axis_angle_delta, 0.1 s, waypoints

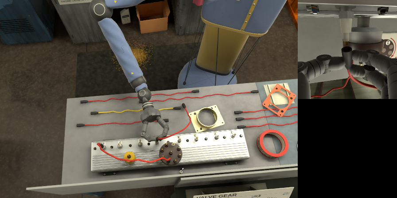R 903 -186 153, 82 58 1, -58 81 7, 7, tips 0 -15 156, 15 15 160, -15 14 160. Base. Camera 1197 -87 1350, -38 -17 -91, -35 94 -3

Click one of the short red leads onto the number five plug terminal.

position: 0.1 -0.2 -0.3; rotation: 0.82 0.57 0.00 4.1; gripper: 0.0; thumb: 0.0 1.9 -1.3; index: 0.0 -1.9 -1.2; middle: 0.0 -1.9 -1.1
base: 0.0 0.0 0.0
